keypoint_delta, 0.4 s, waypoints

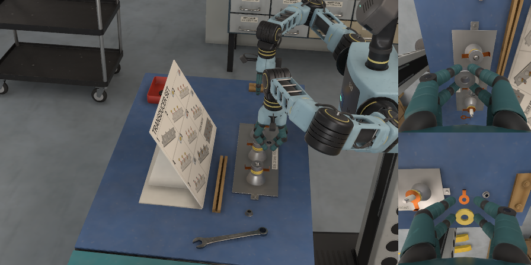R 248 1048 1760, 1 100 1, 13 -1 99, 30, tips 19 -23 131, 19 23 131, -19 25 131, -19 -25 131. L 231 1027 1401, 0 100 -1, -99 0 13, 8, tips 20 12 129, 19 -12 129, -19 -15 130, -19 15 130. Base. Camera 1164, 1 58 82, 100 -2 0

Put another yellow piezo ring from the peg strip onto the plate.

R465511377499498501498500492t500500500i500500500m500491498r500509498 L500500499507500500493500502t499493497i500511496m500513495r500487495 B500500500
